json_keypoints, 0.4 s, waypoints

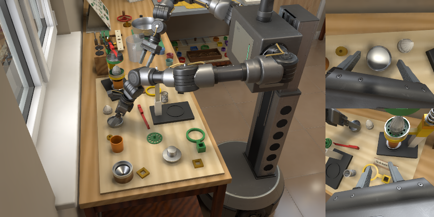R 567 -255 167, 47 33 -82, 57 -82 0, 47. L 751 33 55, 48 -14 -87, -29 -96 0, 104. Base. Camera 701 1213 1046, -12 -76 -63, -99 17 -2
{"right": {"points": [510.6, -294.5, 265.0, 547.9, -227.0, 167.1, 586.4, -282.3, 166.9]}, "left": {"points": [693.6, 50.3, 158.6, 733.3, -26.2, 54.6, 768.9, 92.6, 54.8]}, "base": [0.0, 0.0, 0.000]}

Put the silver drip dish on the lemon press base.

{"right": {"points": [510.8, -294.5, 264.8, 548.1, -227.0, 166.9, 586.7, -282.3, 166.7]}, "left": {"points": [699.1, 50.1, 136.4, 739.4, -24.3, 32.9, 773.4, 88.7, 32.1]}}
